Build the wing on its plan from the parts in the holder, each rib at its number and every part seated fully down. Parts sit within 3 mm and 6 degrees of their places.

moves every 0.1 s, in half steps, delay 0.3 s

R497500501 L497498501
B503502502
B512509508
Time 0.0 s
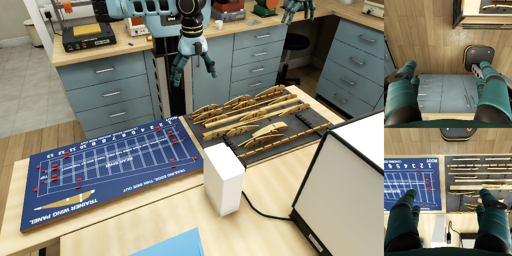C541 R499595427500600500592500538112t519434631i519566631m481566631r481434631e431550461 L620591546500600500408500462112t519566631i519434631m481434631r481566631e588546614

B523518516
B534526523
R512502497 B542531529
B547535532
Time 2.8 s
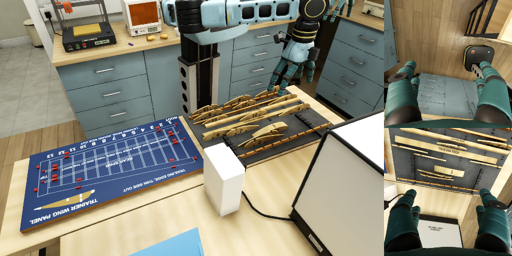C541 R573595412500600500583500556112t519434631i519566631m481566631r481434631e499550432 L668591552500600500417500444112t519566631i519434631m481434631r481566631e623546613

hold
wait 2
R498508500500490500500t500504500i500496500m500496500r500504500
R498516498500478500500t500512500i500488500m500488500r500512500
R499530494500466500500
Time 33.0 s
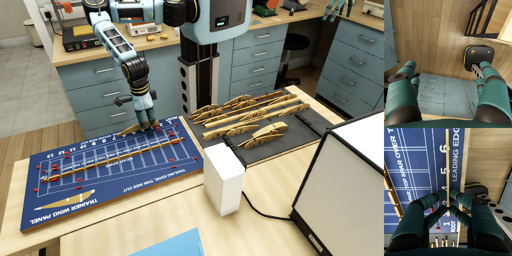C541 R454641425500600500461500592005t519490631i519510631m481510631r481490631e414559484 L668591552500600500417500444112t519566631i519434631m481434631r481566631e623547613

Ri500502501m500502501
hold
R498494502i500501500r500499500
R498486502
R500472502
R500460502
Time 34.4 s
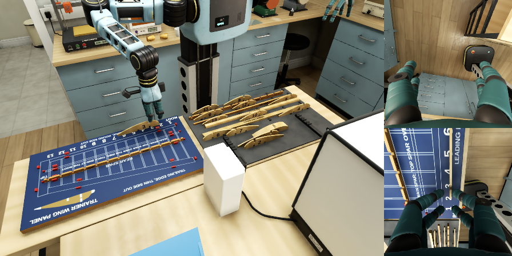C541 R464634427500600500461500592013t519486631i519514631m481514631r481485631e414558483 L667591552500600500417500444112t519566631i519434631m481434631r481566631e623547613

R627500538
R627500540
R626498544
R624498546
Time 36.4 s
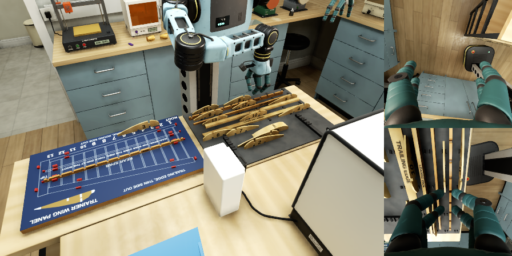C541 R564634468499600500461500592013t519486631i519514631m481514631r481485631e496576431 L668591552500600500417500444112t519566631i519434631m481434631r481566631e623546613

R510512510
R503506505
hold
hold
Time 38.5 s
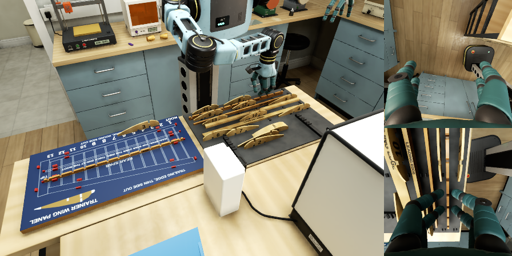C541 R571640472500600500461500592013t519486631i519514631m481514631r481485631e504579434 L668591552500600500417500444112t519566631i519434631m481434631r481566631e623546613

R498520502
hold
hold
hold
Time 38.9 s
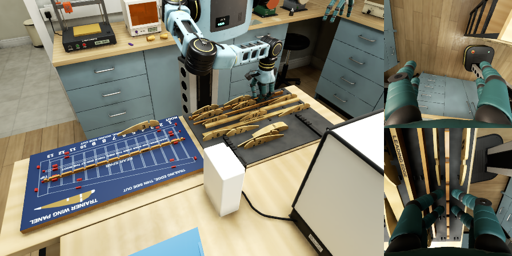C541 R571647472500600500461500592013t519486631i519514631m481514631r481485631e504582435 L668591552500600500417500444112t519566631i519434631m481434631r481566631e623546613

hold
Rt500505500i500495500m500495500r500505500
hold
Rt500505500m500495500r500505500
Rt500505500i500495500m500494500r500505500
Rt500499500i500495500m500497500r500505500
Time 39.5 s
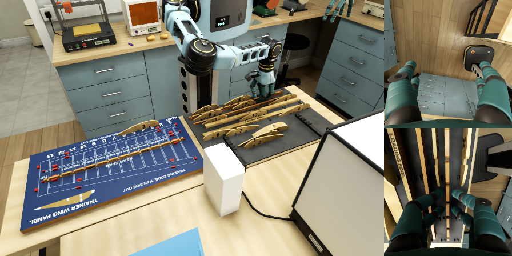C541 R571648472500600500461500592011t519486631i519514631m481514631r481486631e504583435 L668591552500600500417500444112t519566631i519434631m481434631r481566631e623546613

Rt500502499i500497499m500496498r500504499
R496500499t500507496i500490495m500489494r500510495
Rt500513494i500483491m500482490r500517490
Rt500513494i500482490m500481490r500519490
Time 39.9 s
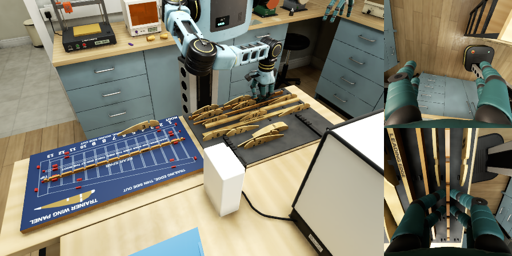C541 R571648472500600500461500592004t519490631i519509632m481509632r481490632e504583435 L668591552500600500417500444112t519566631i519434631m481434631r481566631e623546613

hold
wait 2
R498494502
R498488502
R498476500
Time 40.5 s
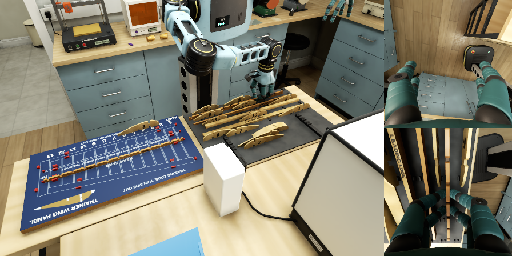C541 R571648472500600500461500592000t519492630i519508631m481508631r481492631e504583435 L668591552500600500417500444112t519566631i519434631m481434631r481566631e623546613

R498462500
R498452500
R498446502
R489446496
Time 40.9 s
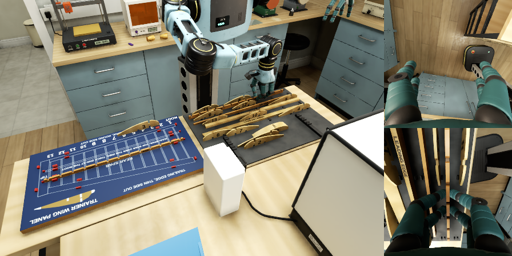C541 R571644472500600500461500592000t519492630i519508631m481508631r481492631e504582435 L668591552500600500417500444112t519566631i519434631m481434631r481566631e623546613

R472450485
R446462471
R420478456
R400492444
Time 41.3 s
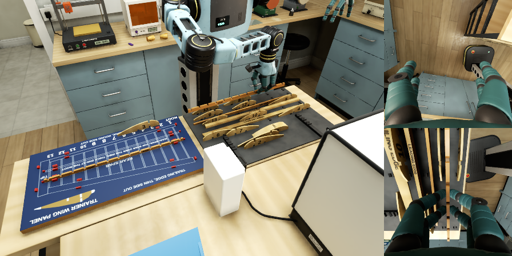C541 R570636472500600500461500592000t519492630i519508631m481508631r481492631e504579434 L668591552500600500417500444112t519566631i519434631m481434631r481566631e623546613

R387498436
R382500433
R378500432
R378500432e354474522
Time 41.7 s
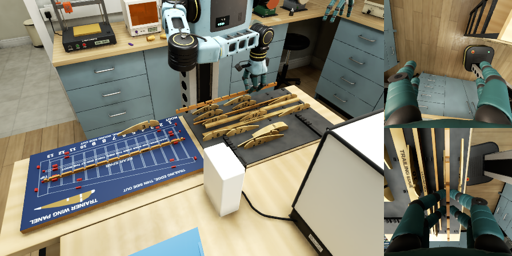C541 R557633464501600500461500592000t519492630i519508631m481508631r481492631e491576430 L668591552499600500417500444112t519566631i519434631m481434631r481566631e623546613

R376500432500498502500
R376500430
R376500432
R376500432
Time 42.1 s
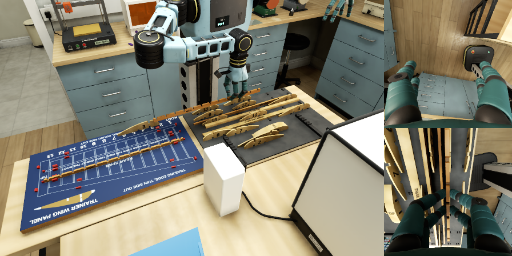C541 R534633451501600500461500592000t519492630i519508631m481508631r481492631e459572432 L668591552499600500417500444112t519566631i519434631m481434631r481566631e623546613

R376500432
R376502430
R376500430
R376500430
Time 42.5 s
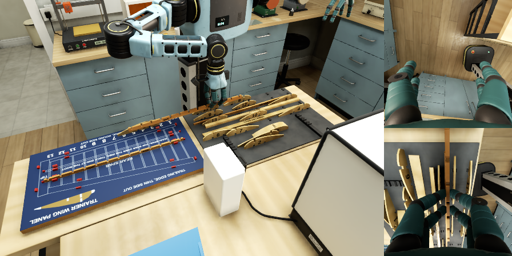C541 R516633441501600501461500592000t519492630i519508631m481508631r481492631e442569441 L668591552499600500417500444112t519566631i519434631m481434631r481566631e623546613

R376500430498500502500
R376500430e454486567
R376500432e465490561
R381500435e473494550
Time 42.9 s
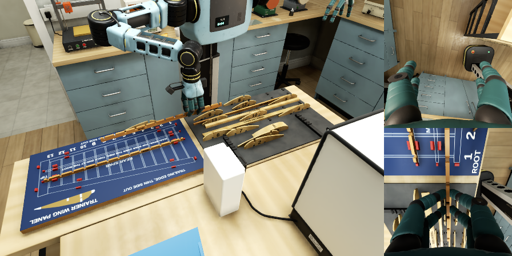C541 R493633427501600501461500592000t519492630i519508631m481508631r481492631e424564459 L668591552500600500417500444112t519566631i519434631m481434631r481566631e623546613

R390500441
R402500445
R417500453
R431498462
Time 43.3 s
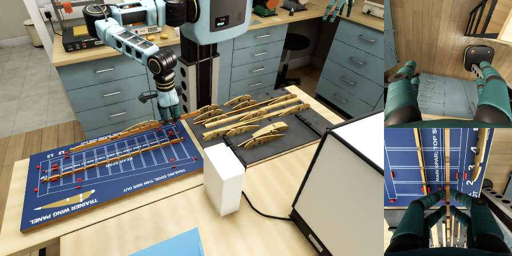C541 R472633416501600500460500592000t519492630i519508631m481508631r481492631e419562468 L668591552500600500417500444112t519566631i519434631m481434631r481566631e623547613

R446498471
R461506479
R474520485
R485532493
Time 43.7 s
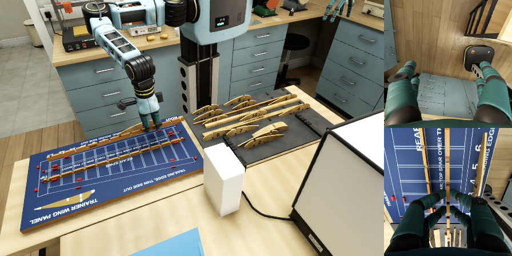C541 R461633409501600500461500592000t519492630i519508631m481508631r481492631e418561470 L668591552500600500417500444112t519566631i519434631m481434631r481566631e623547613

R492536497
R496534499
R500526502
R500516502
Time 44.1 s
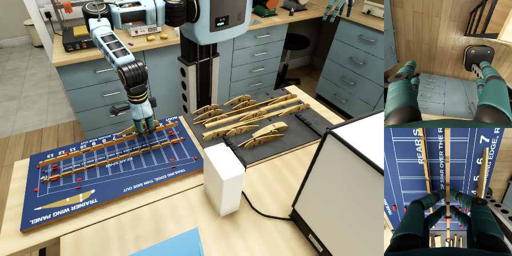C541 R456637406500600500461500592000t519492630i519508631m481508631r481492631e418561470 L668591552500600500417500444112t519566631i519434631m481434631r481566631e623547613

hold
hold
hold
hold
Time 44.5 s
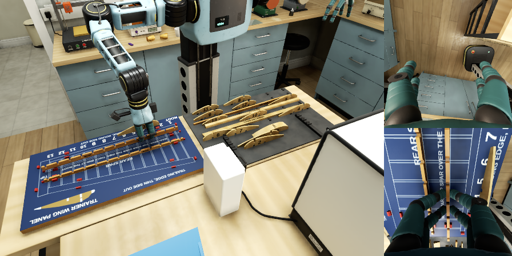C541 R456641406500600500461500592000t519492630i519508631m481508631r481492631e419561468 L668591552500600500417500444112t519566631i519434631m481434631r481566631e623547613

hold
hold
Rt500511495i500482490r500518490
R502498502
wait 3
R500500502
R500500502500502500500
R501502504
R501504504
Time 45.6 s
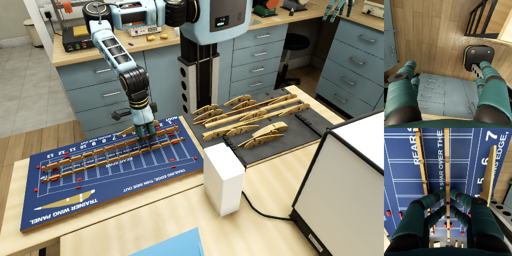C541 R456641406500600500461500592000t519492630i519508631m481508631r481492630e419561468 L668591552500600500417500444112t519566631i519434631m481434631r481566631e623547613

R502508502500502502500
R500510502
R500510502
R498510502
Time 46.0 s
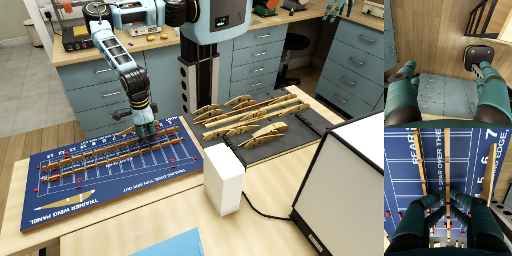C541 R457641407500600500461500592000t519492630i519508631m481508631r481492630e419561468 L668591552500600500417500444112t519566631i519434631m481434631r481566631e623547613

R498510502
R500510500
R500508500
R500506502
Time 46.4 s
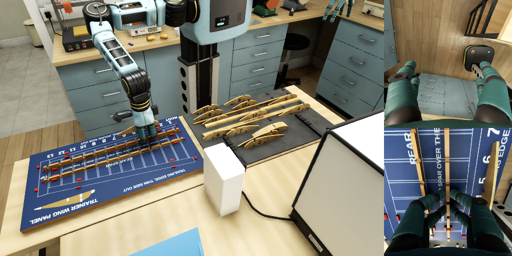C541 R457643407499600500462500593000t519492630i519508631m481508631r481492630e419562468 L668591552500600500417500444112t519566631i519434631m481434631r481566631e623547613

hold
hold
R498500500
hold
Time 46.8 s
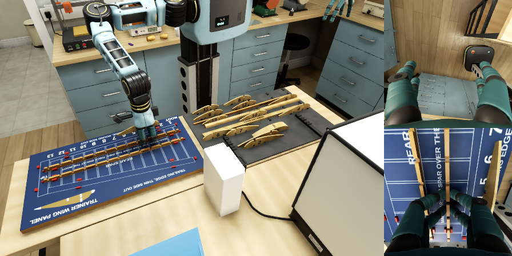C541 R457644407499600500462500593000t519492630i519508630m481508631r481492630e419562467 L668591552500600500417500444112t519566631i519434631m481434631r481566631e623546613

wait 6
Rt500510496i500483491m500483491r500517491
Rt500505498i500492496m500492496r500508496
Rt500499500i500501500m500501500r500499500
Rt500498500i500502500m500502500r500498500
Rt500496500i500503500m500503500r500496500
hold
Ri500502500m500502500r500498500
R500498502
hold
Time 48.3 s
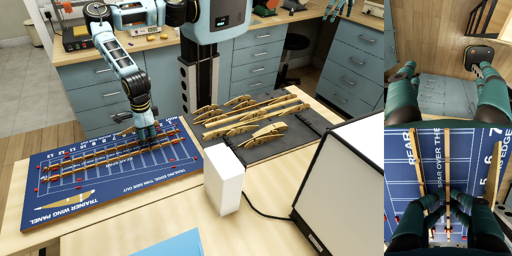C541 R457644406499600500462500593005t519489631i519511631m481511631r481489631e419562467 L668591552500600500417500444112t519566631i519434631m481434631r481566631e623547613

Rm500502500
Ri500501500r500499500
R500496502t500499500
R500490502i500502500
R500478502r500499500
R500462502
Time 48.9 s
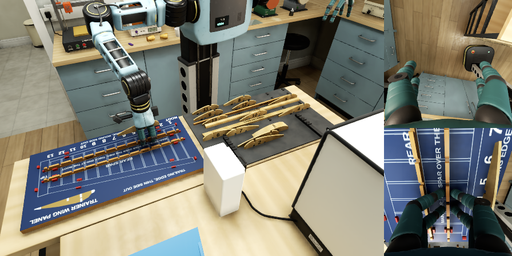C541 R457644406499600500462500593010t519487631i519513631m481513631r481487631e419562467 L668591552500600500417500444112t519566631i519434631m481434631r481566631e623547613

R500454502
R500452502
R498464510
R496480524500498498500
